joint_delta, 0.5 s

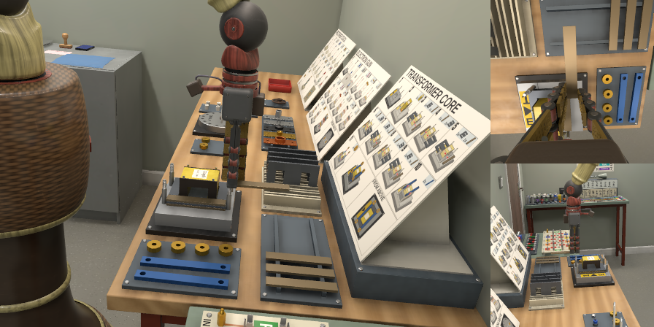R joints 47 34 10 101 0 33 -22, 429 -431 118, 1 -1 -100, -43 -90 1, 19. Torso joints 303. Base. Camera 113 -1156 498, 39 83 -41, 92 -39 9

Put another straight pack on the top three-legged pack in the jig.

R460379547653501426539481 B500500500
